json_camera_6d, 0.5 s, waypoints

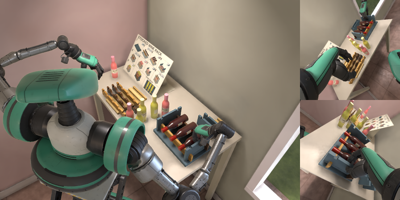R 245 214 1180, 1 72 69, -58 -56 59, 7, tips 15 36 123, 23 58 124, 6 58 123, -10 41 58, -21 38 54. L -293 -119 1204, -1 70 71, -100 5 -7, 41, tips 15 -19 124, 24 -75 125, 6 -75 125, -10 -40 66, -22 -39 59. Base. Camera 1093, 1 -71 -70
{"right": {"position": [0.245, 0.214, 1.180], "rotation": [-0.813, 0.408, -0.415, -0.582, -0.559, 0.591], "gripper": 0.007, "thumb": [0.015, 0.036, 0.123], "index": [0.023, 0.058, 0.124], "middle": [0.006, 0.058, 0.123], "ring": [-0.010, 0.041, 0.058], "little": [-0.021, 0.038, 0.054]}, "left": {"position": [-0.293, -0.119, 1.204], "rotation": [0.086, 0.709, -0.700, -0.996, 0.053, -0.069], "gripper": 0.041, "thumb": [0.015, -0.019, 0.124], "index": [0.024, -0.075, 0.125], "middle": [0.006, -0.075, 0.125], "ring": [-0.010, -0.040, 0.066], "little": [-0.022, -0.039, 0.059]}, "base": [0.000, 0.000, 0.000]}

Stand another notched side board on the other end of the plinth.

{"right": {"position": [0.245, 0.213, 1.181], "rotation": [-0.813, 0.406, -0.418, -0.583, -0.559, 0.590], "gripper": 0.021, "thumb": [0.015, 0.027, 0.124], "index": [0.023, 0.066, 0.125], "middle": [0.006, 0.065, 0.124], "ring": [-0.010, 0.041, 0.061], "little": [-0.021, 0.038, 0.056]}, "left": {"position": [-0.292, -0.119, 1.205], "rotation": [0.086, 0.709, -0.699, -0.996, 0.053, -0.069], "gripper": 0.041, "thumb": [0.016, -0.019, 0.124], "index": [0.024, -0.076, 0.125], "middle": [0.006, -0.075, 0.125], "ring": [-0.010, -0.040, 0.066], "little": [-0.021, -0.039, 0.059]}, "base": [0.000, 0.000, 0.000]}
